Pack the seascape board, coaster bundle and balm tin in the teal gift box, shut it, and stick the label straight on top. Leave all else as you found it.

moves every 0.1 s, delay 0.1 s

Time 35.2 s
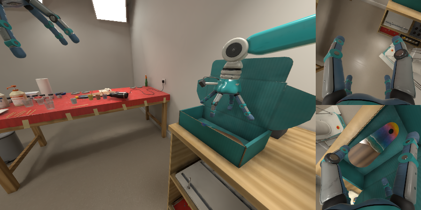C521 R565545343501600501586499551107t500439623i594500611m500560623r407500612e611474289 L431491320519593532597478506126t500573623i573500623m500427623r427500623e373470258

R512450464499493499500i503500497r498500498
R518460455500493499500r498500498
R524471450500493499500r498500498e533479463
R534479452499492500500r498500498
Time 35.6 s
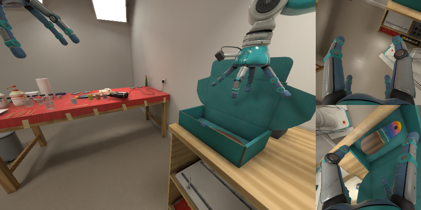C521 R570520327501600501579498561108t500439623i594500611m500560623r409500613e623463278 L431491320519593532597478506126t500573623i573500623m500427623r427500623e373470258

R543483458499492500500
R551485469500492499500
R557486479500491499500r496500497
R561491487499491499500
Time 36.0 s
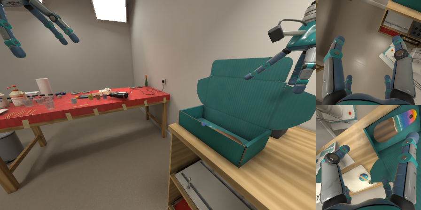C521 R585513311502600501573498569108t500439623i594500611m500560623r410500614e637457258 L431491320519593532597478506126t500573623i573500623m500427623r427500623e373470258

R563496492499492499500
R563502494499492499500r497500497
R562508494500492499500r497500497
R561514493500492499500r497500497
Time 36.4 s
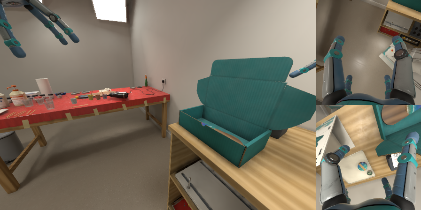C521 R615511306503600501562498578108t500439623i594500611m500560623r407500611e643455240 L431491320519593532597478506126t500573623i573500623m500427623r427500623e373470258

R558520493500492499500
R554528493500492499500
R550535493500493499500
R543543493500494499500
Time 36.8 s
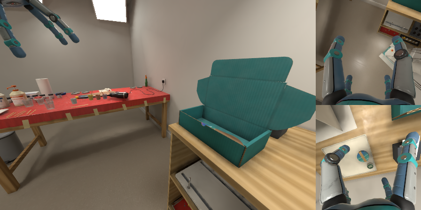C521 R640520303504600501552497585108t500439623i594500611m500560623r407500611e645454232 L431491320519593532597478506126t500573623i573500623m500427623r427500623e373470258

R534549494501494499500
R525554495501494499500
R517555497500495500500
R509546498500497500500
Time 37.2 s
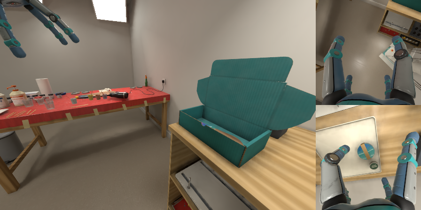C521 R656542300504600501544497590108t500439623i594500611m500560623r407500611e646458235 L431491320519593532597478506126t500573623i573500623m500427623r427500623e373470258

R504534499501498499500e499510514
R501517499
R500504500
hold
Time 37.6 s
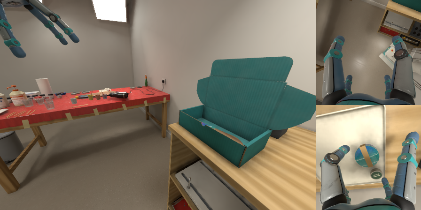C521 R659557300505600502541497591108t500439623i594500611m500560623r407500611e645463240 L431491320519593532597478506126t500573623i573500623m500427623r427500623e372470258

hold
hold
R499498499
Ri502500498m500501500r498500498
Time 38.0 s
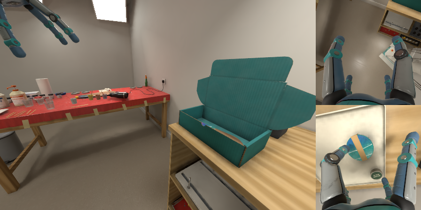C521 R659558300505600502541496591108t500439623i594500611m500560623r407500611e645463240 L431491320519593532597478506126t500573623i573500623m500427623r427500623e373470258

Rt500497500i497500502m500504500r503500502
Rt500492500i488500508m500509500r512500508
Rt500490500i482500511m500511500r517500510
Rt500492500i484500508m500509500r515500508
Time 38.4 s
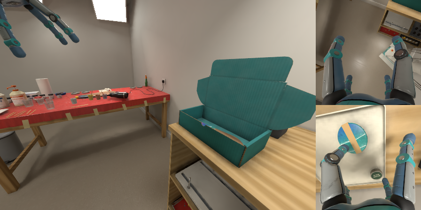C521 R659557300505600502541496591115t500435623i588500615m500564624r413500616e645463240 L431491320519593532597478506126t500573623i573500623m500427623r427500623e373470258

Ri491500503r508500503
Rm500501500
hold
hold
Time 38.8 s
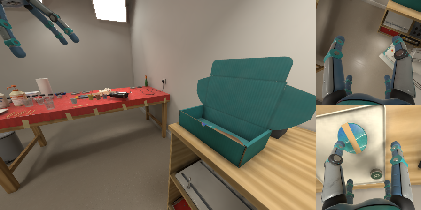C521 R659557300505600502541496591126t500427623i571500625m500573623r429500625e645463240 L431491320519593532597478506126t500573623i573500623m500427623r427500623e373470258

R496499492
R490499483i501500500
R486498475500500501500
R484498471
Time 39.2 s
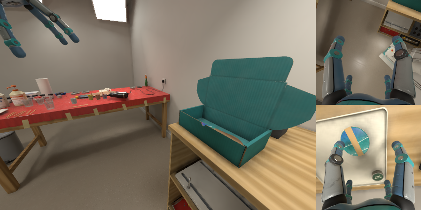C521 R657557297505600502541496591126t500427623i572500623m500573623r427500623e646462238 L431491320519593532597478506126t500573623i573500623m500427623r427500623e373470258

R485499474
R488499480
R494499489
hold
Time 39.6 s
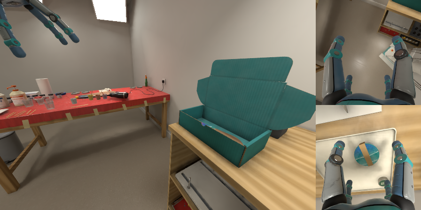C521 R650557286504600502541496591126t500427623i573500623m500573623r427500623e646458230 L431491320519593532597478506126t500573623i573500623m500427623r427500623e373470258

R500499499
hold
R500500499t500504500i496500500m500496500r504500500
R499508498t500512500i488500500m500488500r512500500
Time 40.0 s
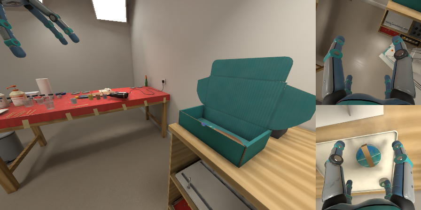C521 R650557285504600502541497591126t500427623i573500623m500573623r427500623e646457229 L431491320519593532597478506126t500573623i573500623m500427623r427500623e373470258

R498517497
R499524498t500509499i489500499m500490499r511500499
R500527499t500506499i489500499m500490499r511500499
R500523499t500506500i489500500m500489500r511500500
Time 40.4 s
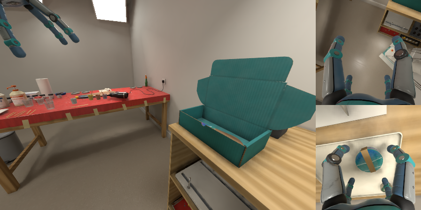C521 R650564285504600502541497591107t500439623i560500623m500560624r440500623e646460232 L431491320519593532597478506126t500573623i573500623m500427623r427500623e373470258

R500517499t500506500i488500500m500488500r512500500
R500508499t500506500i487500500m500488500r513500500
Rt500507500i489500500m500501500
Rt500508500i495500500r499500500
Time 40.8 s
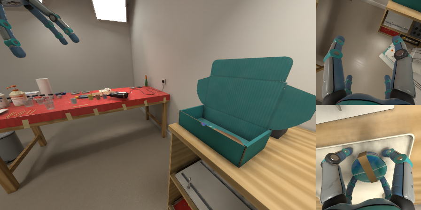C521 R650572284504600502541497591088t500447623i546500623m500549623r453500623e646464237 L431491320519593532597478506126t500573623i573500623m500427623r427500623e373470258

Rt500509500i501500500
Rt500509500m500502500
Rt500498500i495500500m500494500r506500500
Rt500505500i482500498m500482499r519500498
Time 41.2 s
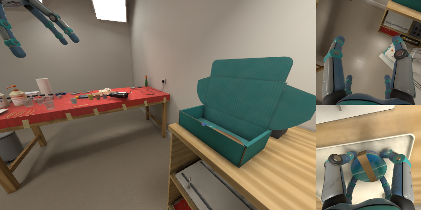C521 R650572284504600502541497591082t500457623i545500623m500552623r452500623e646464237 L431491320519593532597478506126t500573623i573500623m500427623r427500623e373470258

Rt500512498i473500494m500472496r528500495
Rt500516497i470500492m500471494r531500492
hold
hold
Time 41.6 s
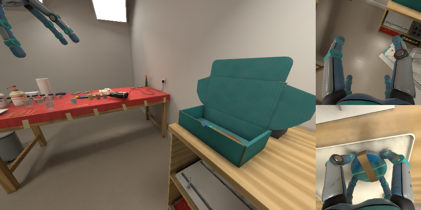C521 R650572284504600502541497591074t500458623i543500623m500546623r456500623e646464237 L431491320519593532597478506126t500573623i573500623m500427623r427500623e373470258

hold
hold
hold
hold
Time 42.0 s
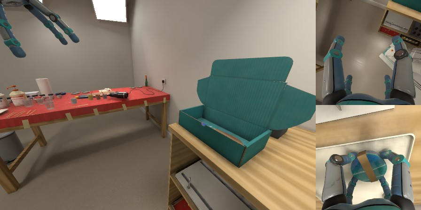C521 R650572284504600502541497591074t500459623i542500623m500546623r456500623e646464237 L431491320519593532597478506126t500573623i573500623m500427623r427500623e373470258

hold
hold
hold
hold
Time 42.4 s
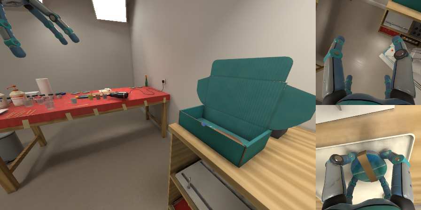C521 R650572284504600502541497591074t500459623i542500623m500546623r456500623e646464237 L431491320519593532597478506126t500573623i573500623m500427623r427500623e373470258

R499499500
hold
hold
R500490500
R500479500
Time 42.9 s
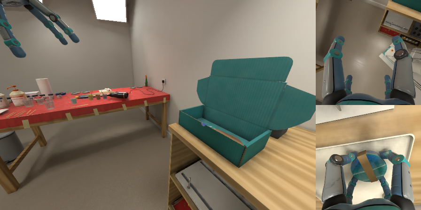C521 R650572285504600502541497591074t500459623i542500623m500546623r456500623e646464237 L431491320519593532597478506126t500573623i573500623m500427623r427500623e373470258

R500466500
R498456500500499500500
R494447502500498501500
R489441504499498503500
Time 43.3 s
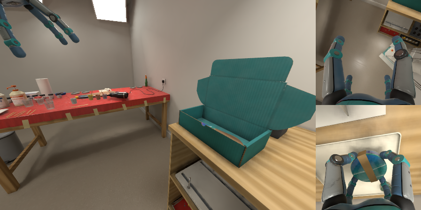C521 R649559285504600502540496591074t500459623i542500623m500546623r456500623e646458230 L431491320519593532597478506126t500573623i573500623m500427623r427500623e373470258

R483440507498498504500
R477443510498497505500
R471447513498496507500
R465452515497495508500
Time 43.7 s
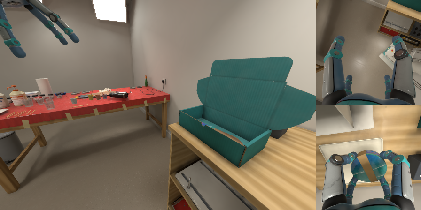C521 R642534288499600500537500593074t500459623i542500623m500546623r456500623e645452222 L431491320519593532597478506126t500573623i573500623m500427623r427500623e373470258

R458458518497495508500i470501491r530501492
R453464520497496507500
R450471521498496506500
R447478521499497504500i471501492r530501492
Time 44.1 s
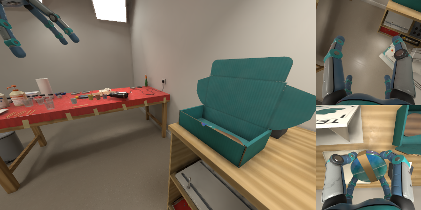C521 R624516296487599496530508595074t500459623i542500623m500546623r456500623e645453228 L431491320519593532597478506126t500573623i573500623m500427623r427500623e373470258

R444486522
R444495522501499499500e490505544
R446506524502500496500i471501492r530501492
R448516526503501494500i471501492r530501492
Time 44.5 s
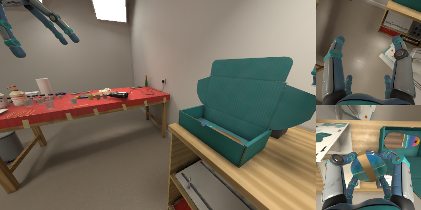C521 R603510304485599494527510596074t500459623i542500623m500546623r456500623e642456245 L431491320519593532597478506126t500573623i573500623m500427623r427500623e373470258

R454525529503501494500i471501492r530501492
R459531533503501494500i471501492r530501492
R465535535502501494500i471501492r530501492
R470538536502501496500i471501492r530501492
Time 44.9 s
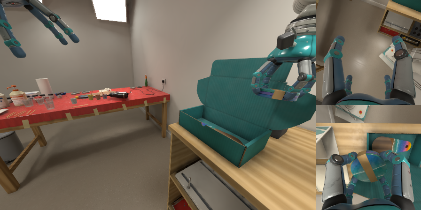C521 R579521319495600498529503596074t500459623i542500623m500546623r456500623e632462268 L431491320519593532597478506126t500573623i573500623m500427623r427500623e372470258

R476542533502500497500i471501492r530501492
R483544528i471502492r530502492e473522526
R490538518i471502492r530502492
R496528508i471502492r530502492
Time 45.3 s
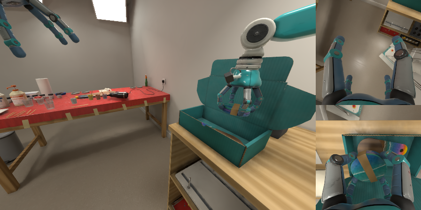C521 R568539333500600499529501596074t500459623i542500623m500546623r456500623e618472283 L431491320519593532597478506126t500573623i573500623m500427623r427500623e373470258

R500514502i471502492r530502492
R501503499i471502492r530502492
Ri471502492r530502492
R501498499i471502492r530502492
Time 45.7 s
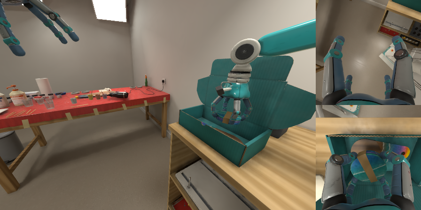C521 R567547336500600500529500596074t500459623i542500623m500546623r456500623e616476286 L431490320519593532597478506126t500573623i573500623m500427623r427500623e373470258

Ri471502492r530502492
Ri471502492r530502492
Ri471502492r530502492
Ri471502492r530502492
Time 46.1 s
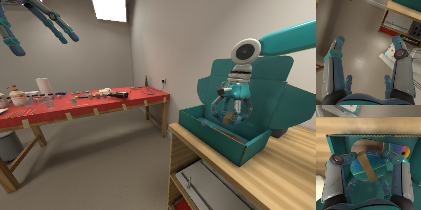C521 R567547336500600500529500596074t500459623i542500623m500546623r456500623e616475285 L431490320519593532597478506126t500573623i573500623m500427623r427500623e373470258

R501498499i471502492r530502492
Ri471502492r530502492
Ri471502492r530502492
Ri471502492r530502492
R500503499i471502492r530502492
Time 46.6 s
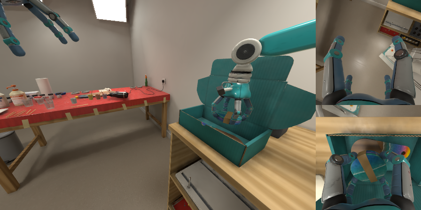C521 R568547336500600500529500596074t500459623i542500623m500546623r456500623e616475285 L431490320519593532597478506126t500573623i573500623m500427623r427500623e373470258

R500511498i471502492r530502492
R500520498i471502492r530502492
R499526498i471502492r530502492
R499529499i471502492r530502492
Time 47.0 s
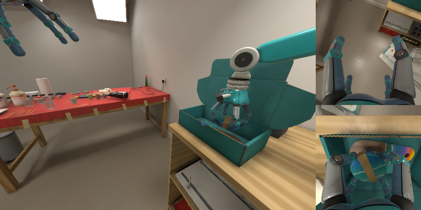C521 R568554336500600500529500596074t500459623i542500623m500546623r456500623e616478286 L431490320519593532597478506126t500573623i573500623m500427623r427500623e373470258

R500528499i471502492r530502492
R500524499i471502492r530502492
R500518499t500513497i471502492r530502492
R500511499i471502492r530502492
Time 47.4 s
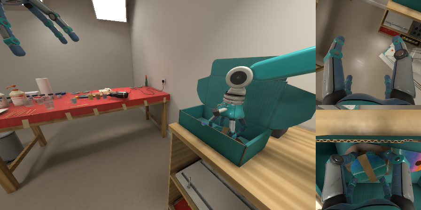C521 R567566335500600500529500596074t500459623i542500623m500546623r456500623e614485287 L431490320519593532597478506126t500573623i573500623m500427623r427500623e373470258

Ri471502492r530503492
Ri471503491r530503492
Ri471503492r530503492
R500500499500500500500i471503492r529503492
R500499499t500507499i485501497m500486498r516501498
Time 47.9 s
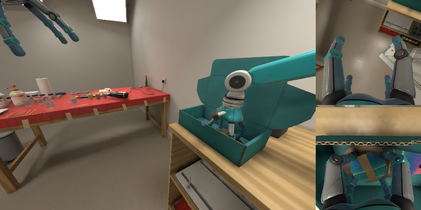C521 R567568336500600500529500596074t500459623i542500623m500546623r456500623e613487287 L431490320519593532597478506126t500573623i573500623m500427623r427500623e373470258

R500498499t500501500i499500500m500500501r500500501
R500497499t500498500i501500500m500501500r499500500
R500496499t500497500i502500500m500502500r498500500
R500492499t500496500i503500500m500503500r497500500
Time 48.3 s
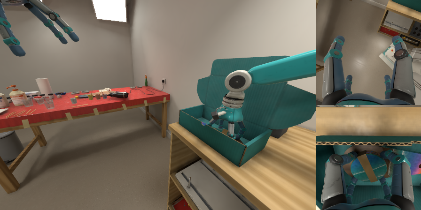C521 R567568335500600500529500596077t500457623i544500623m500548624r454500624e613487287 L431490320519593532597478506126t500573623i573500623m500427623r427500623e373470258

R500485499t500494500i505500500m500504500r496500500
R501478498e503485499
R501470495500499500500t500497500m500500499r499500500
R503461487500497499500i501500500m500498500
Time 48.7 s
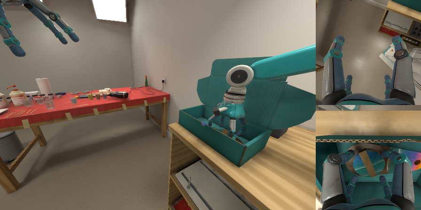C521 R567564335500600500529500596085t500452623i547500623m500551624r451500624e614484286 L431490320519593532597478506126t500573623i573500623m500427623r427500623e373470258

R507453475500496499500m500498500
R512447467500494500500
R515447463500493500500
R519448464500492500500
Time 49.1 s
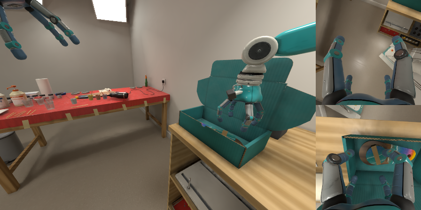C521 R570547328501600501524499597085t500451623i549500623m500549623r450500624e623473280 L431492320519593532597478506126t500573623i573500623m500427623r427500623e373471257

R526449466499492499500
R534453471499491499500
R543457478500491499500
R552466486500490499500
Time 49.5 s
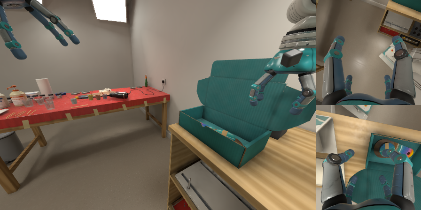C521 R581523312501600501511499599085t500451623i549500623m500549623r450500624e635461264 L431492320519593532597478506126t500573623i573500623m500427623r427500623e372471258

R558476494499490500500
R562488500499490500500
R565497504500490499500
R563506506500490499500
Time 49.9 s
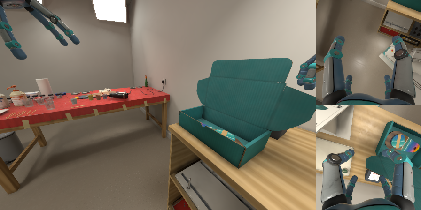C521 R606513309501600501496499600085t500451623i549500623m500549623r450500624e642456246 L431492320519593532597478506126t500573623i573500623m500427623r427500623e372471258

R562512506500489499500
R561518507500489499500
R561522507500490499500
R558526507500491499500
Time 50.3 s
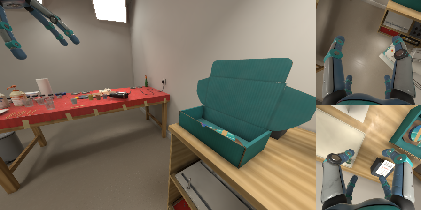C521 R634518311502600501480499598085t500451623i549500623m500549623r450500624e644457240 L431492320519593532597478506126t500573623i573500623m500427623r427500623e372471258

R556530507501491499500
R553535507501491499500e498514516
R549539506500492499500e496517521
R543543506500493498500
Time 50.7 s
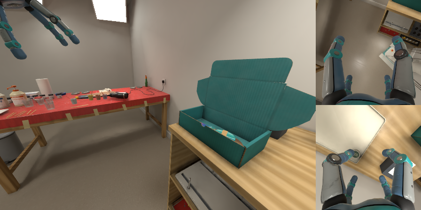C521 R658531314502600502467499595085t500451623i549500623m500549623r450500624e644462245 L431491320519593532597478506126t500573623i573500623m500427623r427500623e372471258

R536549504501493499500
R526549503501494499500
R514540501500496499500
R505525500
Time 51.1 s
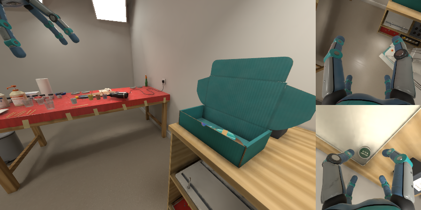C521 R674551317503600502458500591085t500451623i549500623m500549623r450500624e642474255 L431491320519593532597478506126t500573623i573500623m500427623r427500623e372470258

R501510500
hold
hold
hold
